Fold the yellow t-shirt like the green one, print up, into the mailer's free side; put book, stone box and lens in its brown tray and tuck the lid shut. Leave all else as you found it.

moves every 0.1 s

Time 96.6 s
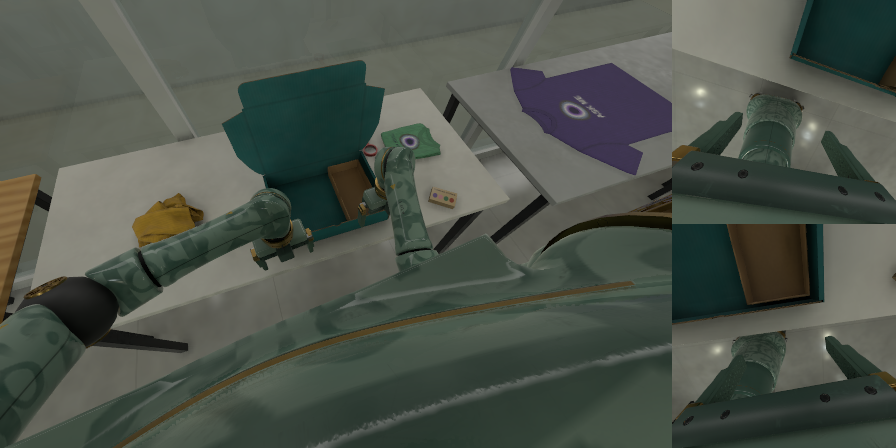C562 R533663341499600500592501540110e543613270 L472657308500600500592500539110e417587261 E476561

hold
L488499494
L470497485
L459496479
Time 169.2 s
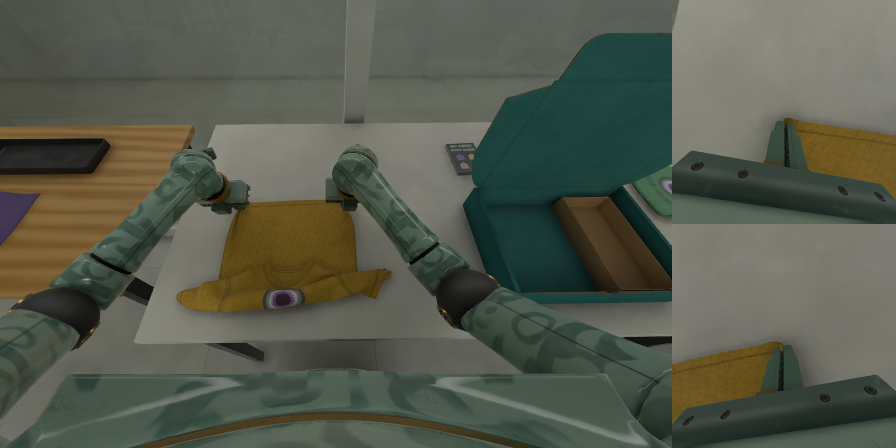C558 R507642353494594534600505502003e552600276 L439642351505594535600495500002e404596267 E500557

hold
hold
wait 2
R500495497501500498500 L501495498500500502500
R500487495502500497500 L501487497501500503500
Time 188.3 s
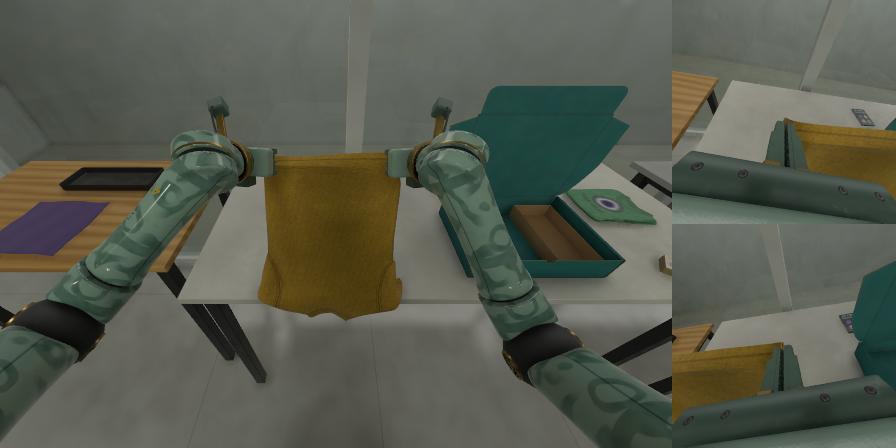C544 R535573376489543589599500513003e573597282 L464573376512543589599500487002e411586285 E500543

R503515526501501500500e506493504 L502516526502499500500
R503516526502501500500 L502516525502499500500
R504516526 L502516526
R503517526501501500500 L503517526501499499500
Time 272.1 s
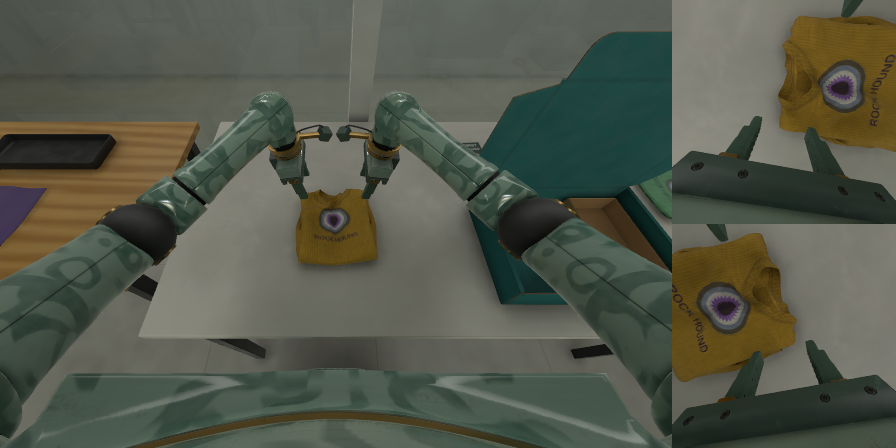C558 R519628356483598508500492600060e572580294 L483628356517598509500509400060e431582293 E500557

hold
R500499499
hold
R499500499499500500507 L501501499499500499505
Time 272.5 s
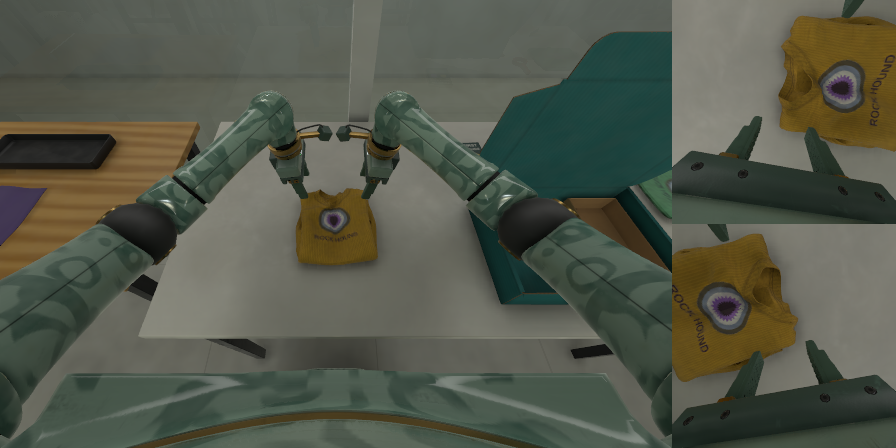C558 R519628356483598508500492600060e572580294 L483628356517598508500509400060e431582293 E500557

R497505498494499502500 L503505497493500498500
R494509497489499504507 L506509496488501496505
R493511497487498504500 L507511495487502495500
R494511496488498504500 L506511495488502496500
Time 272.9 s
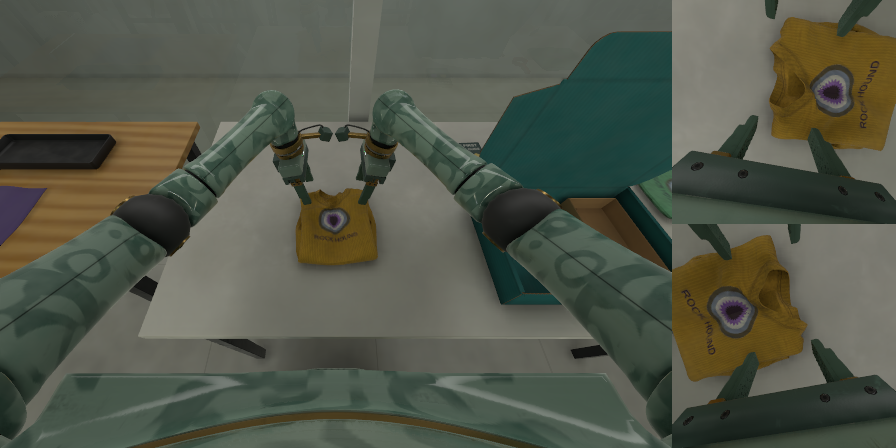C558 R517632355478597492498508600074e566578296 L486632355523597491498491400070e436579295 E500557

R496510497493499502500 L503510497493501497500
R499511499 L501510498
R500510500 L500510499
R500509499 L500510499
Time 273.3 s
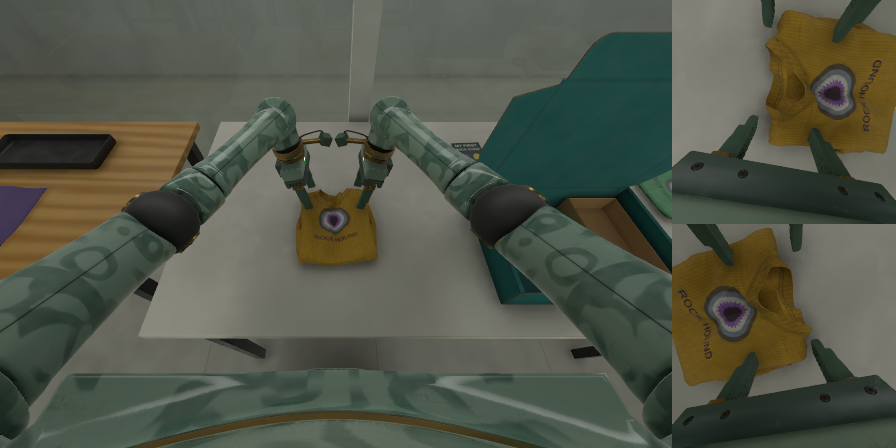C558 R516636355476596487497512599074e561576297 L486636354525596487497487401070e441578296 E500557

R500505499 L500506500
hold
R500500500
L500499499
hold
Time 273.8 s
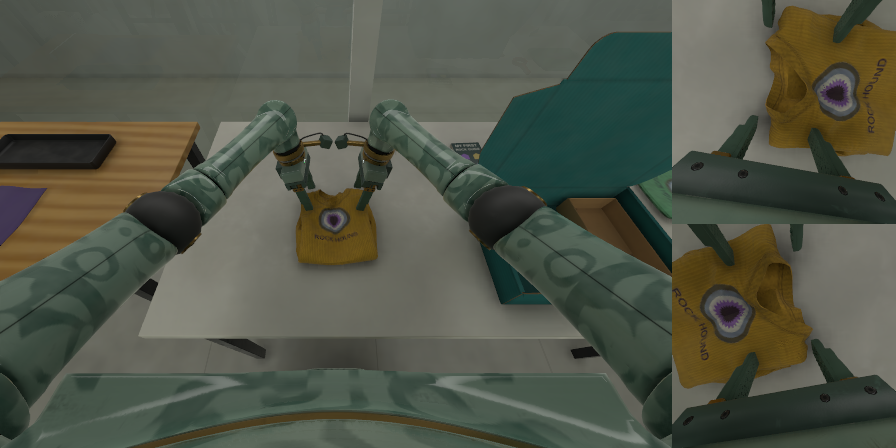C558 R516638355477596488497512599074e561577297 L486638354525596487497488401070e441579296 E500557

hold
hold
R500501499 L500501500
R500503499 L500503500
R501504499 L501504499
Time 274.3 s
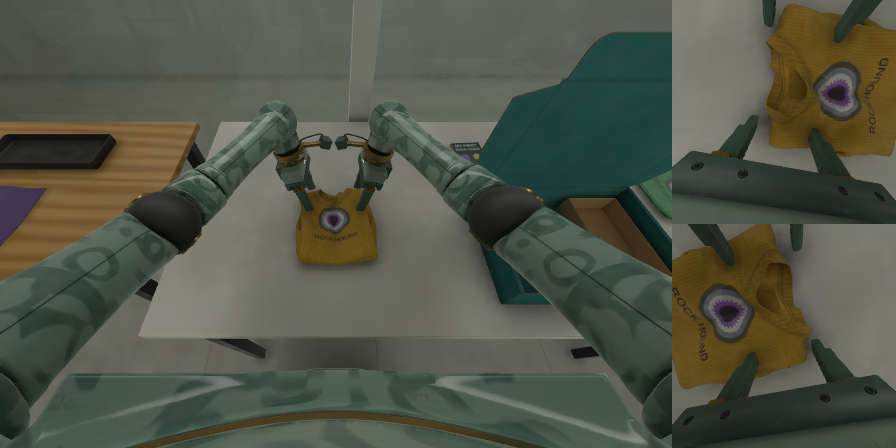C558 R516638355477596488497512599074e561577297 L486638354525596487497488401070e441579296 E500557

R501504499 L500504499
R500504499 L500504499501500501500
R500503500500500501500 L500504499
R500503500 L500504500
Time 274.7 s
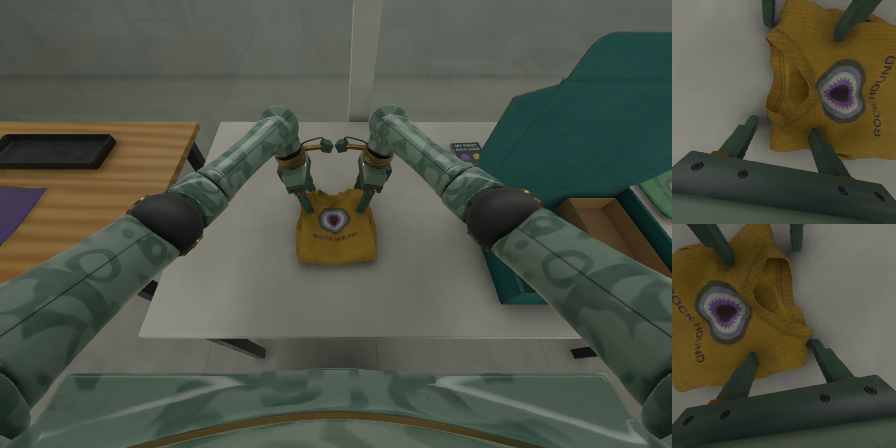C558 R516640355476596488497512599074e560577297 L486640354524596488497488401070e442579295 E500557

R500504499 L500504500
R500504499 L500503500
R500499500 L500499500
hold
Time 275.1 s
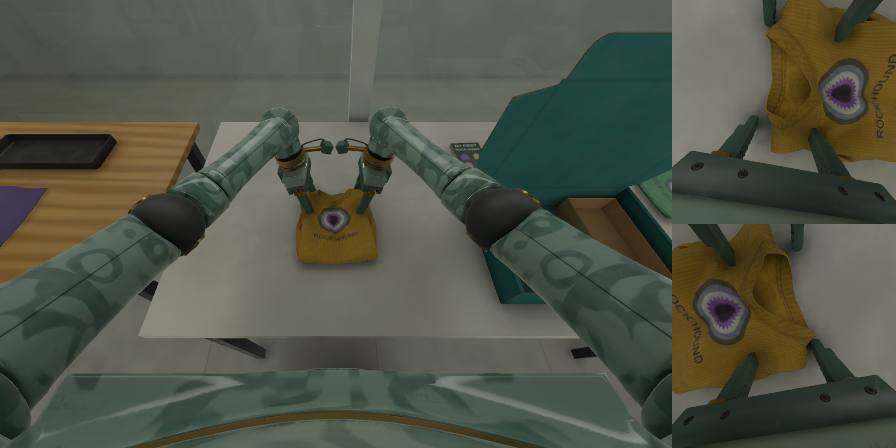C558 R516641355476596488497512599074e560578297 L486641354524596488497488401070e442579296 E500557

L500500500
hold
hold
hold
hold
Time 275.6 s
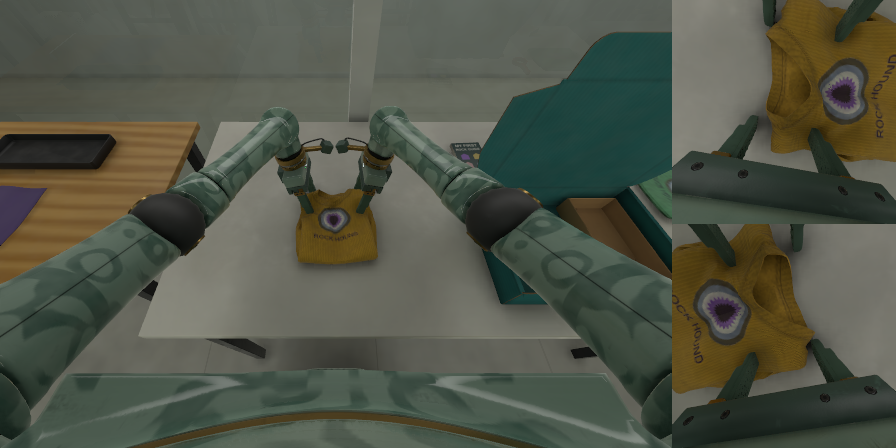C558 R516641355476596488497512599074e560577297 L486641354524596488497488401070e442579296 E500557

L500500499
R500501499 L500501499
R500502499 L500502499
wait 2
R500502500
hold
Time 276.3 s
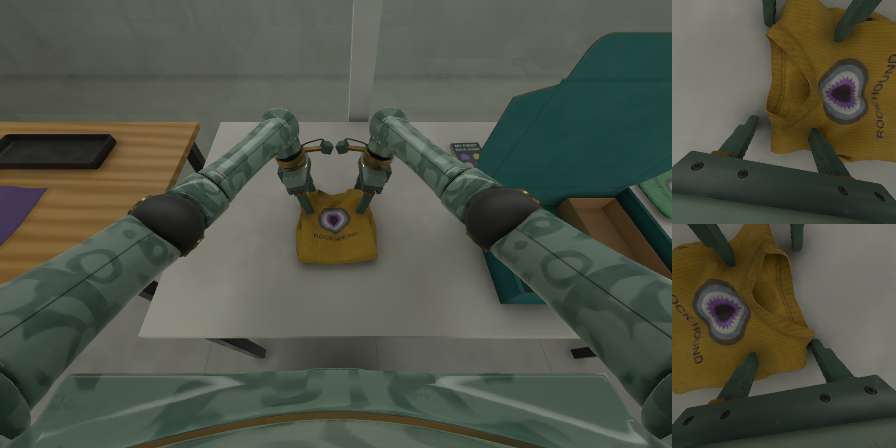C558 R516641355476596488497512599074e560578297 L486641354524596489497489401070e442580296 E500557

R500502500500500500493 L500503499499500500493
R500502499 L500502498
R500502497500500500487 L500502497500500500490
R499502496 L500502497
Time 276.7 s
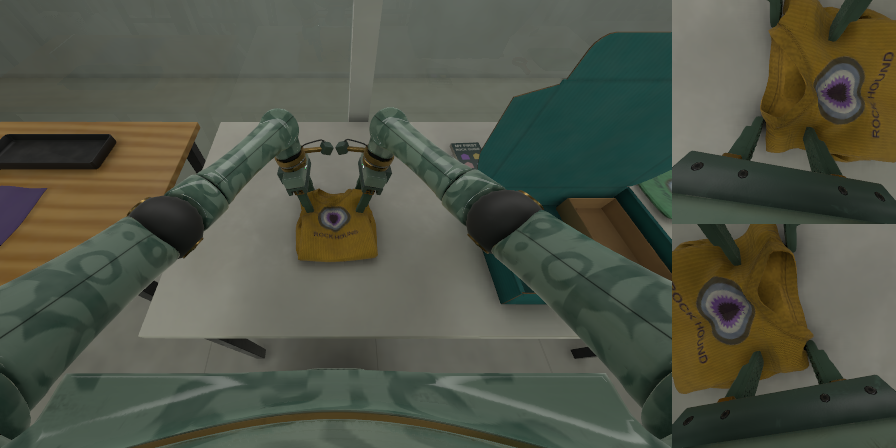C558 R516641354476596488497512599059e560578296 L486641354524596488497489401056e441580295 E500557

R500502497500500500492 L500502497499500500493
R500501497 L500502496
R500502497500500500492 L500501497500500500492
R500502496 L500502497
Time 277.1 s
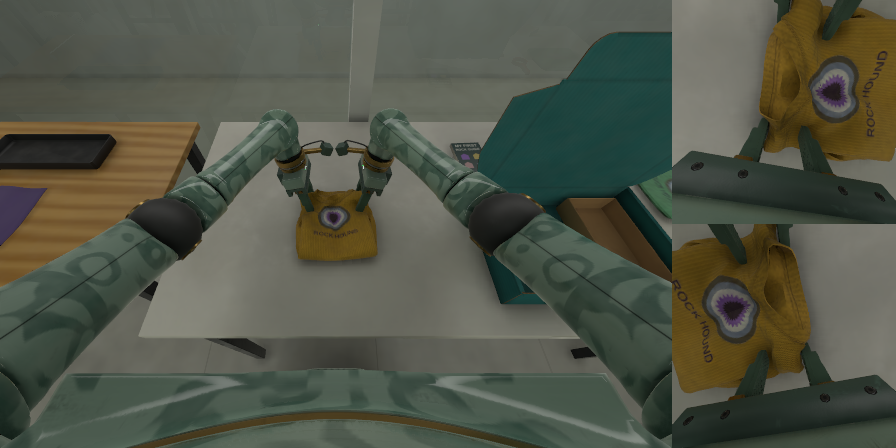C558 R516641353476596487497512599043e561579296 L486641353524596488497488401041e441581295 E500557

R500502497500500500493 L500502497500500500493
R500503497 L500502497
R500503497500500500492 L500503497500500500493
R500502496 L500502497
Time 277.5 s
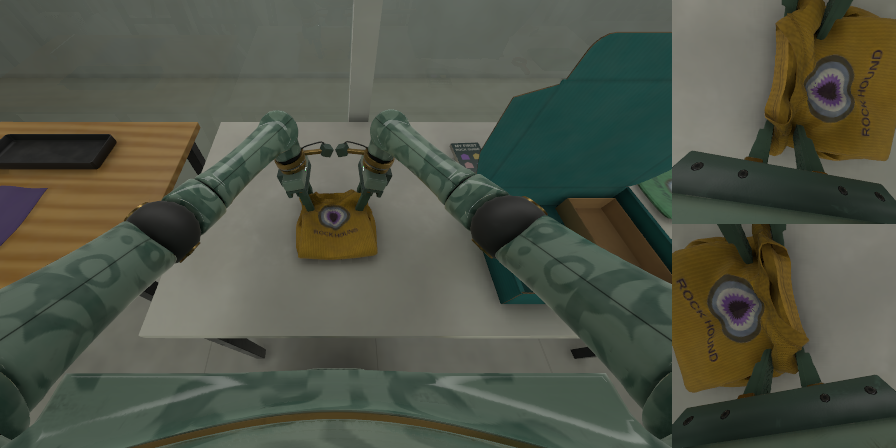C558 R516641352476596487497512599029e562580295 L486641352524596487497488401027e440582294 E500557

R500503497501500500492 L500502497501500500493
R500503497 L500503497
R500502496500500500492 L499503497500500501492
L499503497
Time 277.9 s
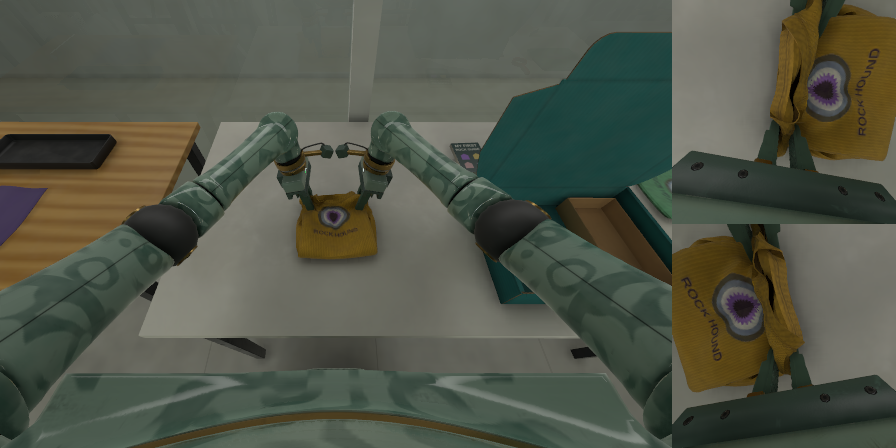C558 R516641351475596488497512599015e564581294 L486641351524596488497488401014e439583294 E500557

R500503497500500500492 L500503497500500500494
R500503496 L500502496
R501503496 L499503496500500500495
R501502496 L499503496499500500495
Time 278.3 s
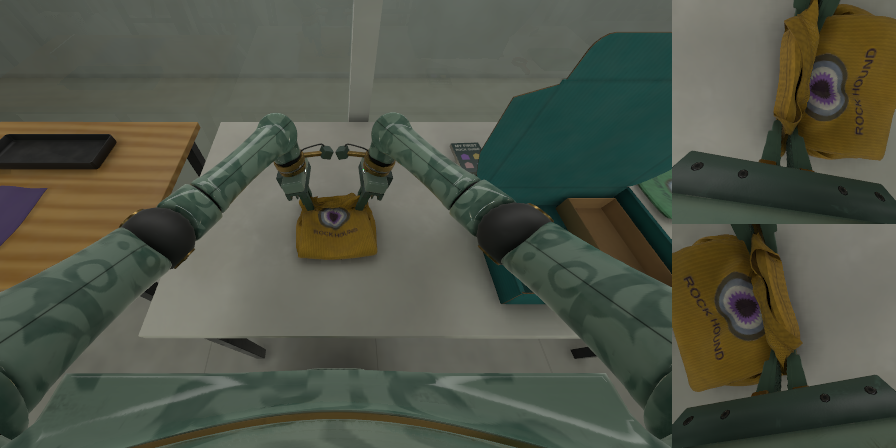C558 R516641350475596488497512599009e565582294 L486641350524596488497489401008e437584293 E500557

R500503496
L499503497
R500502498 L499502498
hold
hold
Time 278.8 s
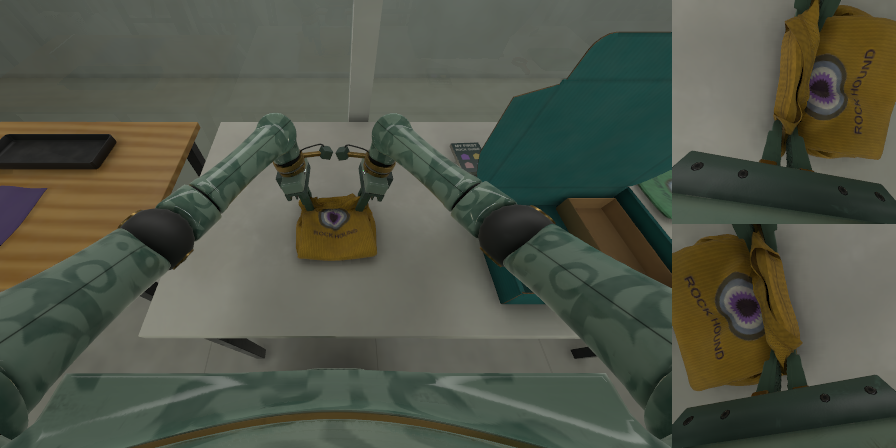C558 R516641349475596488497512599009e566583293 L486641349524596488497488401008e437584293 E500557

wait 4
R500502499
hold
R500500499 L500501498501500501500
R500493497501501499500 L499494496502499501500
R500486494503501499500 L499487494503499500500
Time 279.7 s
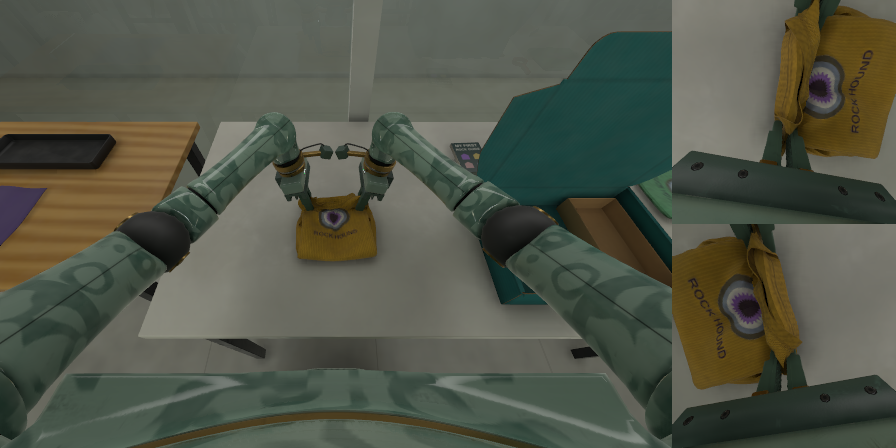C558 R516638348476597489498510599009e567583293 L486638348524597490498490401007e435585291 E500557

R501482493504501500500 L500483494504499500500
R500481493504501500500 L500481494504499500500
R500481494503501500500 L500481494503499500500
R500481494503501500500 L500481494503499500500
